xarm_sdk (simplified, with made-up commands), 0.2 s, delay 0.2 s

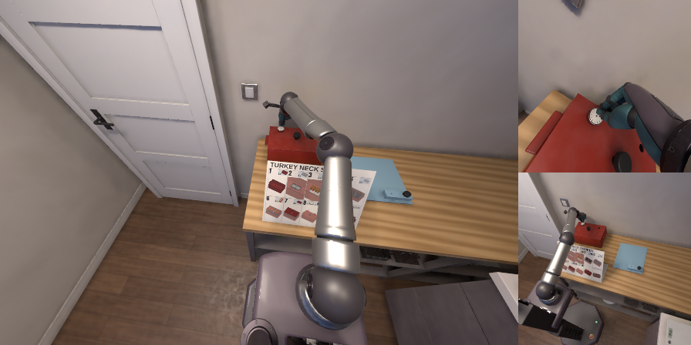R 832 144 176, 0 0 -100, 100 2 0, 0, tips 15 50 122, 23 52 126, 5 49 123, -11 43 56, -22 41 51. Base. Camera 18 164 792, 60 8 -80, 13 -99 0
arm.set_servo_cartesian([831.6, 144.1, 176.3, -179.8, -0.1, 91.2])
arm.set_gripper_position(0)
arm.move_thumb(15.0, 49.8, 122.3)
arm.move_index(23.3, 51.5, 125.7)
arm.move_middle(4.9, 48.5, 123.0)
arm.move_ring(-10.5, 42.9, 56.2)
arm.move_little(-22.2, 41.4, 51.0)
base.move(0.0, 0.0, 0.0)

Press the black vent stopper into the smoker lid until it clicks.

arm.set_servo_cartesian([823.5, 124.9, 198.1, -179.8, -0.1, 91.2])
arm.set_gripper_position(184)
arm.move_thumb(13.7, 22.6, 123.5)
arm.move_index(25.8, 73.4, 126.9)
arm.move_middle(4.7, 71.5, 125.6)
arm.move_ring(-10.3, 41.8, 60.8)
arm.move_little(-21.4, 40.2, 56.0)
base.move(-0.1, -0.2, 0.0)
